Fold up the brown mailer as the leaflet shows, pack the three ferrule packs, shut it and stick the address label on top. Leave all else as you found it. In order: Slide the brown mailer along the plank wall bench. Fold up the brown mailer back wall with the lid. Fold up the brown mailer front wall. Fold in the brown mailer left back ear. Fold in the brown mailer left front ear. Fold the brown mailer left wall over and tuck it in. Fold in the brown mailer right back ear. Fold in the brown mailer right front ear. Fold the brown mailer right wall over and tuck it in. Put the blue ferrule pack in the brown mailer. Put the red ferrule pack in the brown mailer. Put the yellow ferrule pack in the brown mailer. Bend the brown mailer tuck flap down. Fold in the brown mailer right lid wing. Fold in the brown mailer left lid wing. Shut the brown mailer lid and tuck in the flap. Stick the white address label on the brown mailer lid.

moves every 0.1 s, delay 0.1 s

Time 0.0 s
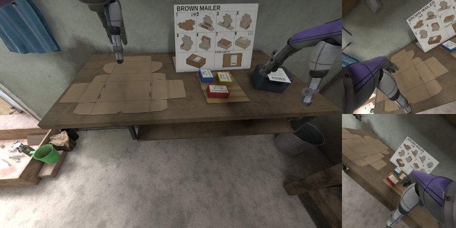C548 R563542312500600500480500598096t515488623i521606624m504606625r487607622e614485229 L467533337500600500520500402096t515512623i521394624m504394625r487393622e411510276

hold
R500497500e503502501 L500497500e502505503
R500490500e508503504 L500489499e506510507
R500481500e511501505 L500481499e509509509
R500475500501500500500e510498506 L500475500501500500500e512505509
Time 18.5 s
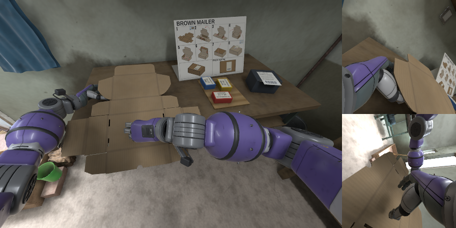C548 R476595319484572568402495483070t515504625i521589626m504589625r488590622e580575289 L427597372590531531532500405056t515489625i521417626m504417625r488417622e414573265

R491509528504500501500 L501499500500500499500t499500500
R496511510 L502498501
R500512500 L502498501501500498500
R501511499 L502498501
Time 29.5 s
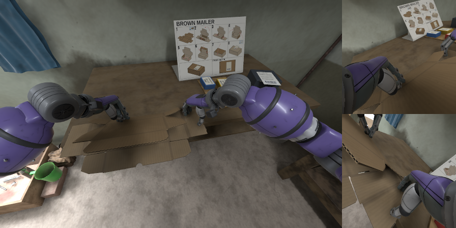C548 R522602338500600501435499576058t515510624i521583625m504583625r488584622e599569279 L455593329531595501498502400000t516452618i526448626m505461618r488455620e394568247

hold
hold
hold
hold
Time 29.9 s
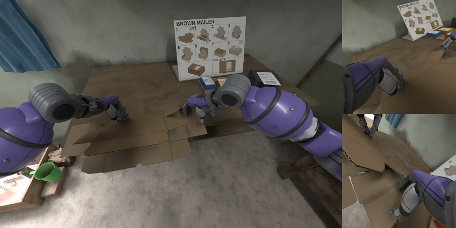C548 R522602338500600501435499576058t515510624i521583625m504583625r488584622e599569279 L455593329531595501497502400000t516452618i526448626m505462618r488455620e394568247

hold
L500517497
L500519497
L500521497m496489508r499497502
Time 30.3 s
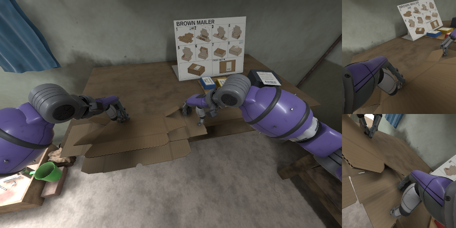C548 R522602338500600501435499576058t515510624i521583625m504584625r488584622e599569280 L455594329531595501497502400000t516453618i526448626m505462618r488455620e394568247

L500523497r499497502
L500525497t495507502i499501500
L500526497r499496502
L500526497r499495503
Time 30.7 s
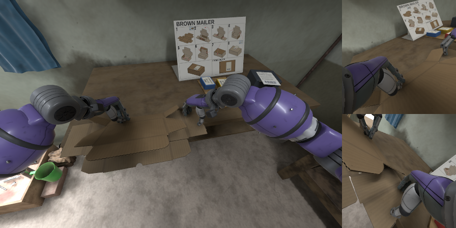C548 R522603338500600501435499576058t515511624i521583625m504584625r488584622e599569280 L455595330531595502497503400000t516454618i526448626m506464617r489457618e394568247

Li500502499
Lm495487510r499494504
Rm499503501 Lt496506501i500501500
Lt496506501m494486510r499493504
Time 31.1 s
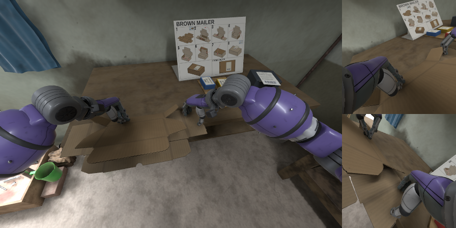C548 R522603338500600501435499576058t515511624i521583625m504584625r488584622e599569280 L455595330531595501497502400000t516455618i525450625m506464616r489457617e394569247

Rm499502501 Li500499500
Rt502501500
Rt502501501 Lt496506502r499492504
hold
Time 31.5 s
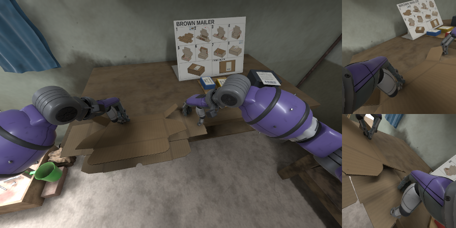C548 R522603338500600501435499576058t515511624i521583625m504584625r488584622e599569280 L455596329531595501497502400000t516455617i525450626m506465616r489457617e394569247

Lm493486511
Rt503500501m500502502 Lt497506501r499492504
Lr499492504
Li501498501
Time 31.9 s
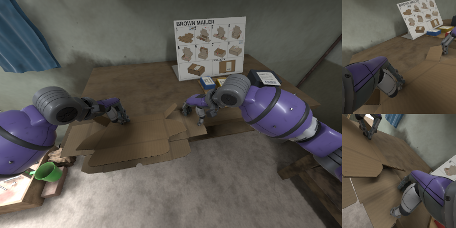C548 R522602338500600500435500576058t515511625i521583625m504583625r488584622e599569280 L455596329531595501498502400000t516456617i525450625m506465616r489454618e394569247

Lm492485512r499494503
Rm499503501
Lt497506502
L500521497m492484512r499495503
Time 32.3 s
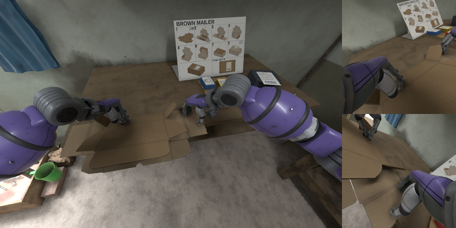C548 R522602338500600501435499576058t515510625i521583625m504583626r488584622e599569280 L455596329531595501498502400000t517456616i526449626m506465616r488451619e394569246

Rt503501500 L500522497
L500522497
L500523498t497505502i499500500m491484512
L499522498
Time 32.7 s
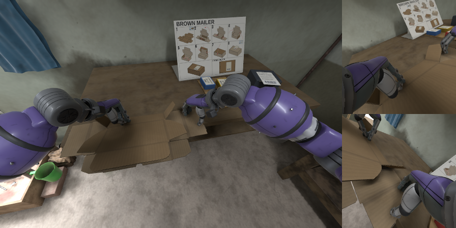C548 R522602339500600501435499576058t515510624i521583625m504583625r488584622e599569280 L455597329531595501497502400000t517457617i526449626m507466616r488451618e394569246

Lt498505502m491483512r499494503
Rt503500500 Li500501500
hold
Lr499494503
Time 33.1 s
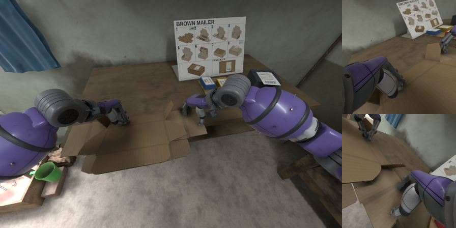C548 R522602339500600501435499576058t515510624i521583625m504583625r488584622e599569280 L455598329531595501497502400000t517457617i525449626m507466616r488451618e394569246

Rm499503501 Lr499493504
hold
Lr499493504
Rt503500501
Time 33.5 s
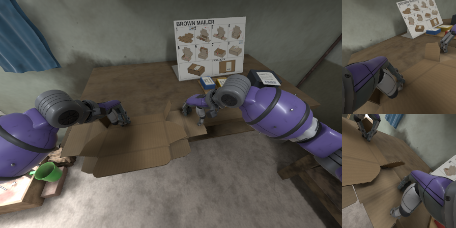C548 R522603339500600501435499576058t515510624i521583625m504584625r488584622e599569280 L455598329531595501497502400000t517457617i525449626m506466616r488450618e394570246

L499517500m491481512
Lr499493504
Rt503500501m499502501
Li499501500
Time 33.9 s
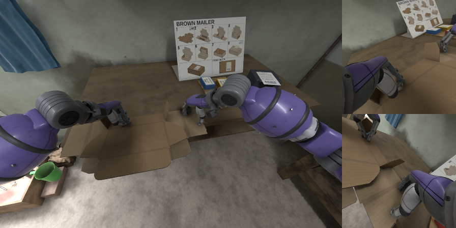C548 R522602338500600501435499576058t515510624i521583625m504584625r488584622e599569280 L455598329531595501498501400000t517457617i525449626m506466616r488450617e394570246

Lr499492504
L499514501m491482511
L498507503498501497500
L497500506498502495500
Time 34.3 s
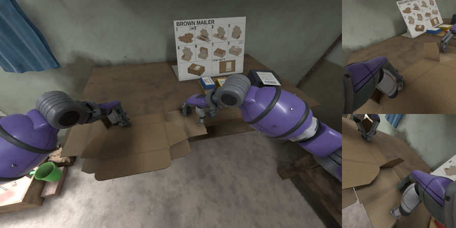C548 R522602338500600501435499576058t515510624i521583625m504584625r488584622e599569280 L455599328531595500497501400000t517457617i525450626m506465617r488450617e394570245

Rm500502501 L496493508499503494500t498505502
L496488507500503494500i500501500
L496485508500504494500t500494499i499504498m495496502r500501500e496491502
Rm499504501 L496485509499505493500t502479493i498512495m496503498r501503499
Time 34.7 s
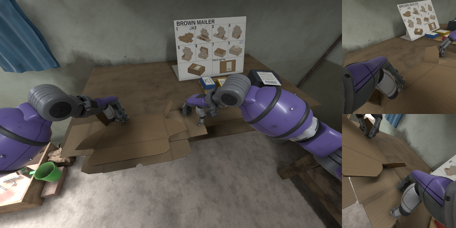C548 R522602338500600500435500576058t515510624i521583625m504583625r488584622e599569279 L454594330538592498493500400000t515462619i524451625m501450627r487441622e394568246

Ri501501500 L495488512498507490500t503479493i497512495m497506497r501504499
L493492515498509486500t502490497i496506498m497504499r501503499
Rt503501501i501501501 L491495515497510485500t501505502i498500500m496499501r500501500
L490495514497509485500t501511504i498496501m495495502r500499500
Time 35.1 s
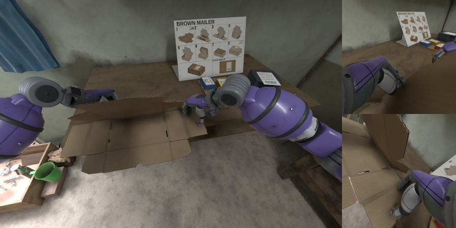C548 R522603338500600500435500576058t515510624i521583625m504583625r488584622e599569279 L452589335552585490482499402000t514450616i525455624m502453626r488444621e394566248

L491494513496509485500t501509503
Rt503502500i500501500 L490493512496508484500i500497501m496496501
Ri499501500 L488486511496504483500
Rm500503501 L486477510496498484500t502505501r500501500
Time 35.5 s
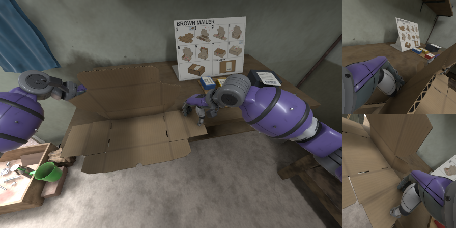C548 R522603338500600500435499576059t515510625i522583626m504584625r488584622e599569279 L448585339568570479470500405000t512456618i523454624m501449627r487441622e398567254

L484472510496493485500t502503501
L484473512496489487500
L484476516497486489500t502490496i500505498m497502499r501503499
L485481520498485491500t502488496i500506498
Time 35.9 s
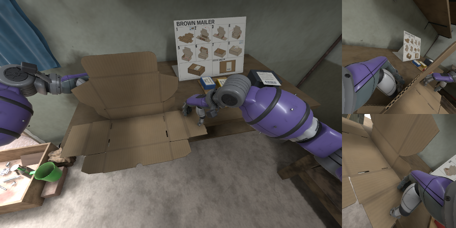C548 R522603338500600501435499576059t515510624i521583626m504584625r488584622e599569279 L442573343583553484481500402000t514460619i524452625m501448627r487441622e398566256

Ri499501499m501503501 L484484525499483492500t502489496i499506498m497503499r501503499
Rt502503500 L486487527499484494500t502498500i499500500m496499500r501501500
L492492518500490497500t501506502i499496501m496497501
hold
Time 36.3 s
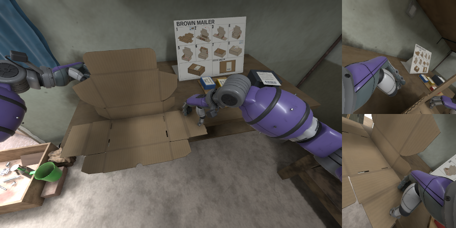C548 R522603338500600501435499576059t516509624i520584625m504584625r488584622e599569279 L436565354590544503503500400000t513455618i525454624m501450627r487442622e398565256

Ri501500501 L500502502500499500500r500501500
Ri501499501
Rm500502501
Rt501504501i500499500
L500502502
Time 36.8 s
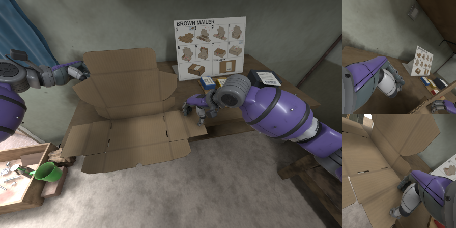C548 R522603338500600501435499576060t516509624i521584626m504584625r488584622e599569279 L436565354590544505505500400000t513459619i523454624m501449627r487441622e398565256

Rm499502501 L501502503
L501502503
Rt501504501
Ri501499500
Rt501505500
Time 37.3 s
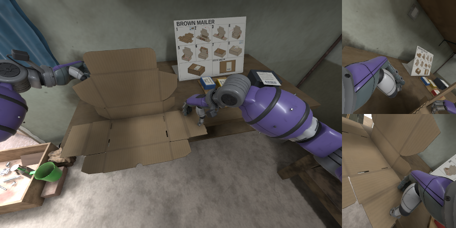C548 R522603338500600500435500576059t515510625i521584625m504584625r488584622e599569279 L436566355590544504505500400000t513459619i523454624m501449627r487441622e398565257

R501515499 L500501502
R501515501i500499500m500501501 L500501504 B498501500
R502515504 L501501506 B496502500
R502515506t500505500 L502501508 B494503500
R503515508 L502501510 B492504500
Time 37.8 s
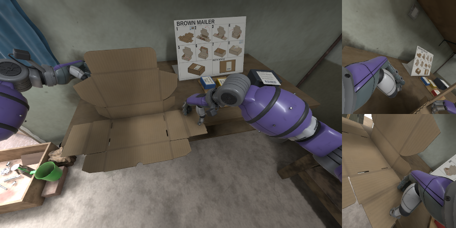C548 R522603340500600500435499576059t515509624i521583625m504583625r488584622e599569280 L436566356590544504505500400000t513459619i523454624m501449627r487441622e399564258

R504515510t500506500 L503501513e504495509 B490505500
R504514512e499501501 L503501514e505494510 B488506499
R504514513t500507500e498500502 L503501515500499500500 B487507499
R505514514m500502502 L505501516 B486507500
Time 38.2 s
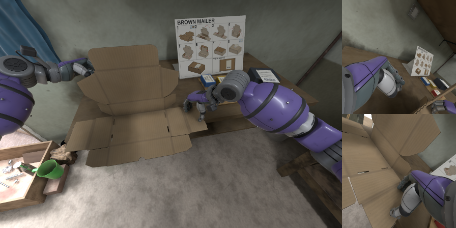C548 R523602344500600501435499576059t515509624i521583625m504583625r488584622e598568282 L437565361590544504505500400000t513459619i523454624m501449627r487441622e401562262

R505514514 L504501516 B486507500
R505514515t500507501 L504501517 B486507500
R504515514 L504501517 B486507499
R504515513t500508500i500501500 L503502516 B487506499
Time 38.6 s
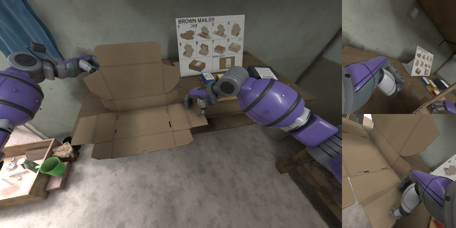C548 R525602351499600501435499576059t515509625i521583625m504583626r488584622e597567284 L439565367590544505505500400000t513459619i523454624m501449627r487441622e405560269

R504515512t500508500 L504502514 B488506500
R504515511m500502501 L503501513 B489505500
R503515509 L502501511 B491504500
R502515507 L502501510 B493504500
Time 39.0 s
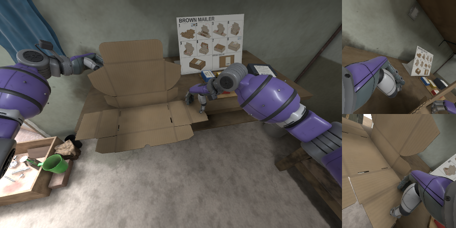C548 R527602357500600501435499576059t515510625i521583625m504584626r488584622e594567286 L440565373590544505505500400000t513459619i523454624m501449627r487441622e411556274

R502515505m500501501 L502502508 B495503500
R501515503
Rm500501500
Rt501507499
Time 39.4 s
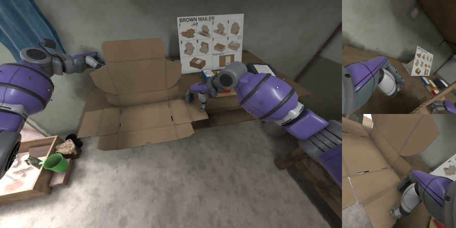C548 R527602358500600501435499576059t515510625i521583625m504584626r488584622e593567287 L441565374590544505505500400000t513459619i523454624m501449627r487441622e412555276

Rt500508499
Rm500501501
hold
hold
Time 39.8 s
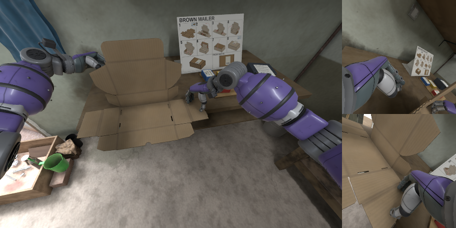C548 R527603358499600501435499576059t515509624i521583625m504584625r488584622e593567287 L441565374590544505506500400000t513459619i523454624m501449627r487441622e412555276

R499486499501501501500t500507500i500502500m500503501r500501500 L479501496499495501500i501496501m496498500
R497474495502503501500 L457501490499490503500t502504501i502494502m496495501
R491474488506507503500t500498501 L448501483499490505500t502512502i501486503m495489502r501497499
R487488478508510504500t500494500m500500499r500501500 L453502478499492506500t501519501i502477503m496481501r500489500
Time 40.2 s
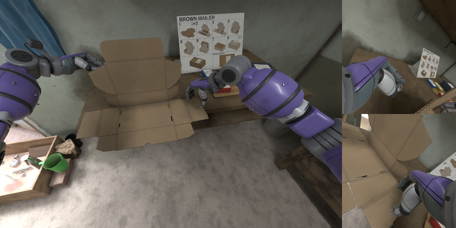C548 R526596356499600503437497578055t515516624i521585625m504586626r488585622e594565286 L429566371588547513515500401000t514461620i524452625m500447627r487441622e407556270

R486495475510511506500t500493500m500499499 L460507472498496510500t500521502i500477502m496477501r501485500
R486497476510512506500 L469512467498499512500t500518502i500480500m497479501r501491499
R485496475510512506500 L486516460498500513500i499487499m498487501r501494499e472505457
R484496474509512505500 L504518455498500511500t501504501i498493498m498490500r501497499e472505450
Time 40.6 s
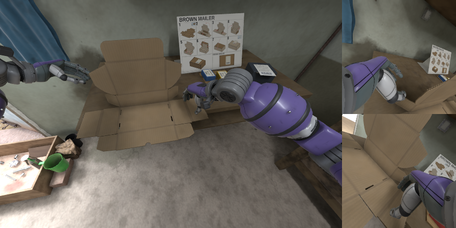C548 R519593345491598520455479586062t515509624i521585625m504586625r488586622e598571278 L413571356577561516520500402047t514486622i524424628m497423629r486424622e393558253

R484497474509511505500 L515519452497501510500m499495500r501497500
R483498475510511505500 L518519455498501510500m499496500
R477499472510510504500 L528520469502500511500t500499501i499500500
R469501468511510503500 L541522484507499512500
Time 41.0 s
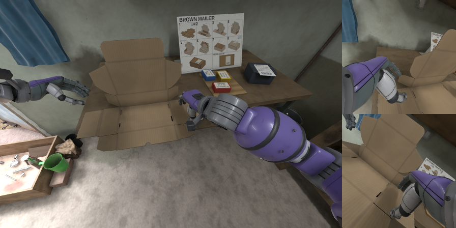C548 R511591335489593535471463588062t515508624i521585625m504586625r488586622e592581274 L421579339566573516521502402052t515486623i522421626m497418629r486421622e384559234

R465502466511509502500e460534491 L549522494510500512500
R465503467511509502500e457531489 L550522499510500511500
R467505468511508502500e459529485 L548522504508500507500
R467509467512507502500e462526479 L548524509505500504500i500500499
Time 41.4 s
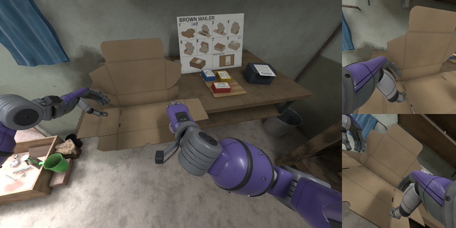C548 R499592323490587549483450585062t515508624i521585625m504586625r488586622e579592270 L439588338555580526520517404051t515485624i522422626m497418629r486421622e386563233

R473518469514505502500e478519475 L545525513502500502500
R479526472515502502500e492513473 L542525514
R489520483510500501500e501507483 L526516509
R496508493 L510506503
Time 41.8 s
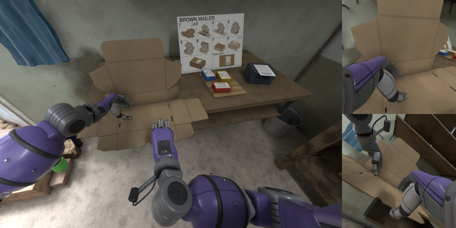C548 R488600310491574566489433574062t515508624i521585625m504586625r488586622e568601259 L458598343553580528519520404051t515485624i522422625m497418629r486421622e399577242

hold
hold
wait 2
R500500501 L499499500
L499499499
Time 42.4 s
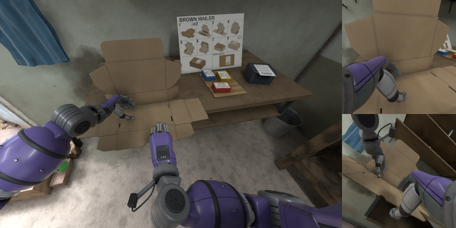C548 R488600310491574566489433574062t515508624i521585625m504586625r488586622e569601259 L458598343553580528519521404051t515485624i522422625m497418629r486421622e399578242

R501500501
hold
hold
hold
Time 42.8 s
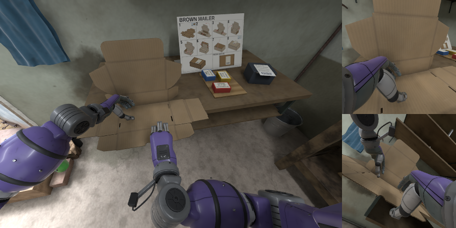C548 R488600310491574566489433574062t515508624i521585625m504586625r488586622e569601259 L458598343553580528519521404051t515485624i522422625m497418629r486421622e399577242

R499506501504499501500 L500506500
R499512503508499501500 L500513499
R499515504510500501500 L500517499
R499512505511500502500 L500515499500499500500
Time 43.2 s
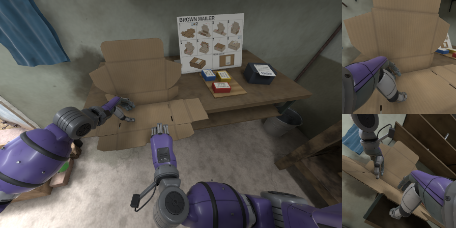C548 R488603312490569572490428568062t515508624i521585625m504586625r488586622e570601258 L458601343553580528519521404051t515485624i522422625m497418629r486421622e399578241

R497507515514500502500 L500514499t499500501r502500500
R495501525516500502500t500498500i500502500m500502500r500502500 L500513500t497500501
R496491517511499502500e497497512
R499483503502499501500e502497508 Lt495502501m499500500
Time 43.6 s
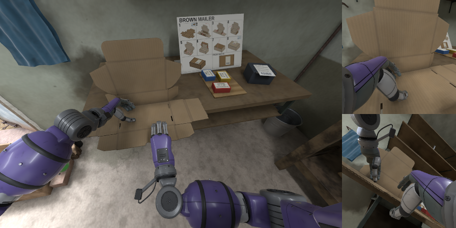C548 R486603319487552585492414551065t515507624i521587625m504587625r488587622e570600261 L458602343553579529519522404049t519483624i522422625m498417629r488421621e400579241

R500480501493496499500t500496500i500504500m500504500r500504500 Lt494502501m500501499
R499481507486493497500t500498500i500502500m500502500r500502500 Lt493502501
R497482511483491496500t500493500i500507500m500507500r500507500 Lt492503500m499500499r500502500
R496483513483490496500t500491500i500509500m500509500r500509500 Lt491504500m498500500
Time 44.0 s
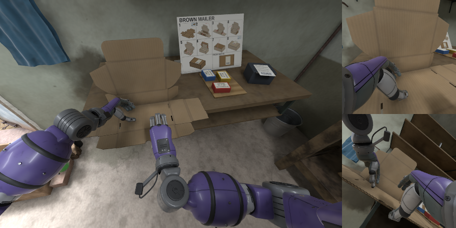C548 R486597320483563576486422561073t515502624i521589625m504590625r487590622e572598263 L457602343554579529519521404048t519482625i522422625m499418628r488420621e399579241

R495487513483491495500t500492500e501486527 Lr500502501
R494491514483493494500 Lt490504499r500502501
R494493515482493493500 Lt489505499
R494494515482493494500t500507502 L501513499499500501500t488505499
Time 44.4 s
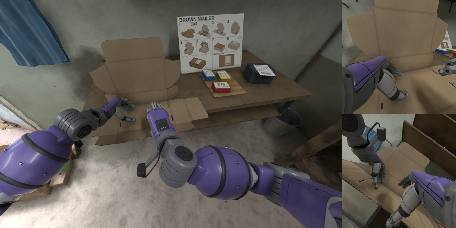C548 R483593324481581556472441576096t515486622i521598625m504598625r487599622e572593274 L457601343553579529520522404048t519483624i522422625m498418628r487421621e400579241

R494495516482494494500t500509503
R493496516482494493500t500508503i500503500m500503500r500503500 Lt487506500
R493499517482494492500i500505500m500505500r500505500e485481527 L500513500t486506499r500503500
R493503517482495491500t500509503m500504500e484481525 Lt485507499
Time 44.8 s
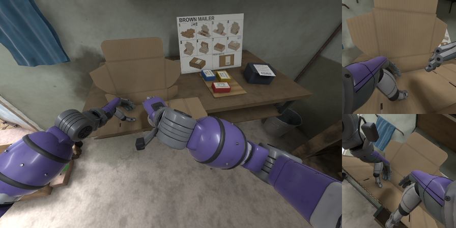C548 R481591329485594532459465585096t515485622i521600625m504600625r487600622e568587284 L458601343553579530520523405048t518482624i522422625m498417628r487420622e400580241

R493506517483496491500t501511503 Lr501503500
R493508517483496491500t500513504 Lt484507499
R493509517482496491500t501516505
R493510517483497491500t501518506 Lt484508499r501503500
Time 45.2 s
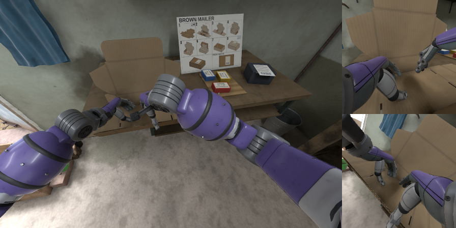C548 R478592334499600503449497586096t514484621i521603625m504603625r487604622e557577296 L458601344553579530520522405048t517482624i522422625m498418628r487421622e400580241

R493510516489498494500t502518505 Lt484509499
R494511513495499497500t502518505 Lt483509499
R496515504t503518505 Lt483509499r502503500
R498515497500501499500 L499513499t482510499
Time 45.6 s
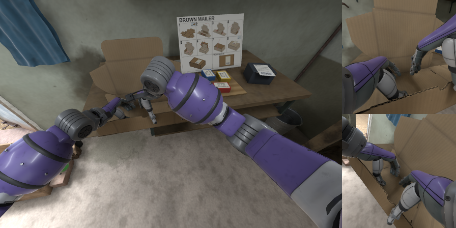C548 R477594337505600492447510584092t515496625i521603625m504603625r487604622e553574298 L458601344553579529520522405048t517483624i522422625m498418628r487421622e400579241

R498516493499501499500t501505501
R499515493t500501500
R499510497t500497499 Lt481511498m499500500
Rt500495499 Lt481512498
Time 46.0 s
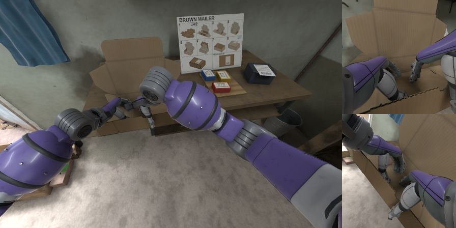C548 R476599334505599491448510585087t516502627i521603625m504603625r487604622e553577296 L458601343554579529520521404048t516482624i522422625m498418628r488423622e400579241

Rt499494499 Lr501500500
Rt499495499 Lt481513498
Rt499496499 Lr501499500
R500507502t499498499
R500512502 Lt480513497
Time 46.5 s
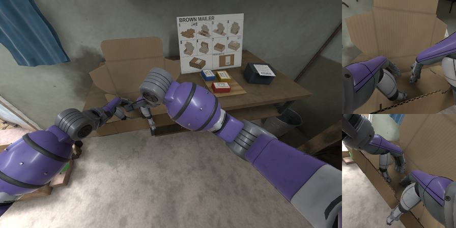C548 R476599334505599491448510585096t516492624i521603625m504603625r487604622e553577296 L458601343554579529520521404048t516483624i522422625m498418629r488423621e400579241

R501514502 Lt480514497r501498501
R501514502t498501500 L498514499
R501513501m500501501 Lr499499500
Lt480515497
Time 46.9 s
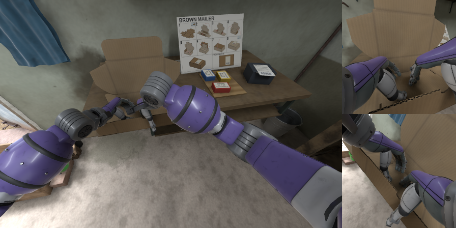C548 R476602334504600493448508585096t515490623i521603625m504602624r487604622e553579295 L458601344554579529520521404048t516482624i522422625m498417629r488422622e400579241

Lm499500500
Rm500502502 Lm499501500r500499500
Rt500502500m500503502 L498512499t480516497
L498503499499499502500m499500500
